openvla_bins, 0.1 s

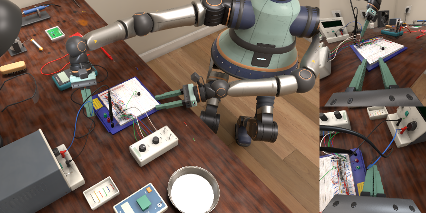R -241 22 979, 12 94 31, -97 18 -18, 1. L -4 -16 1049, -97 20 16, -6 -77 63, 36. Camera 817, 2 -64 -77

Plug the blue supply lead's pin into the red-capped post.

130 126 126 111 127 117 5 128 128 128 128 128 128 115
